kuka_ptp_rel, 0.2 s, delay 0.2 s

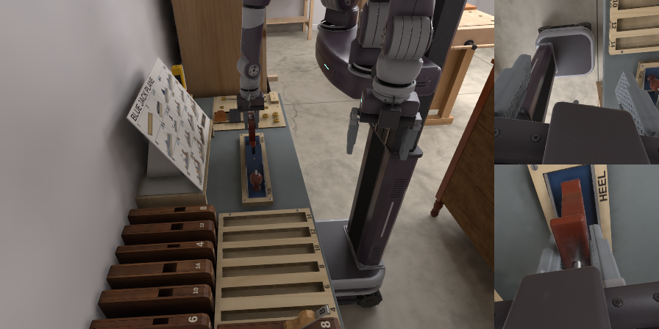R joints -24 44 43 84 -1 8 115, 375 -48 98, 0 -1 -100, -100 0 0, 28. L joints 75 6 23 127 1 25 -2, 131 445 322, 0 -1 -100, 96 -28 1, 94. Torso joints 932. Base. Camera 400 971 716, 0 -79 -62, -100 4 -5

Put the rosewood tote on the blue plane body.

R: PTP_REL {A1 -0.09, A2 0.90, A3 -0.02, A4 -0.73, A5 -0.11, A6 -0.14, A7 0.20}
R: GRIP(0.0)
